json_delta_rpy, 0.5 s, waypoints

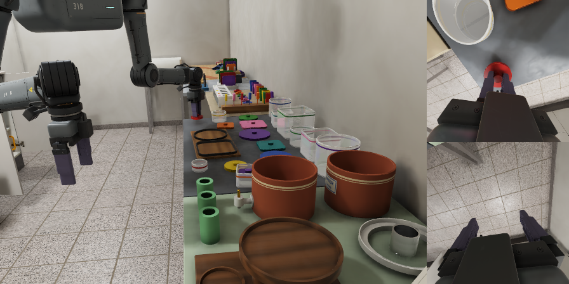R 290 -350 186, 0 0 -100, 42 -91 0, 94. L 76 632 48, 0 0 -100, -9 -100 0, 20. Base. Camera 873 -836 488, -41 85 -34, 91 42 -4

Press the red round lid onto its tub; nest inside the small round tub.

{"right": {"position": {"x": 0.3, "y": -0.3, "z": 0.0}}, "left": {"position": {"x": 146.6, "y": -103.6, "z": 22.8}, "rotation": {"roll": 0.0, "pitch": -0.1, "yaw": -26.4}, "grip": 0.15}, "base": {"forward": 0.1, "left": 0.0, "turn_left": 0.0}}
